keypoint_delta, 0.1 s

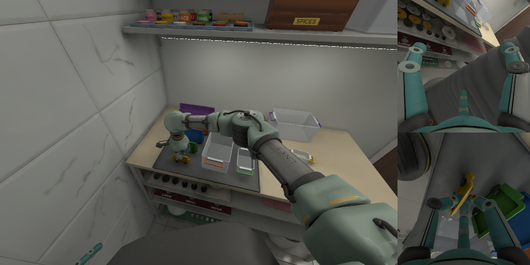R -88 585 475, 2 100 8, 24 -8 97, 2, tips 0 -12 147, 6 4 147, -6 4 147. L -241 526 36, 69 32 64, 44 -90 -2, 142, tips 0 82 147, 71 -41 147, -71 -41 147. Base. Camera 638, 0 67 74, 100 0 0

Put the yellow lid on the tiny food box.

R500500500501499504499500495t500509495i490493493m512493492 L500500500500500500500500500 B500500500
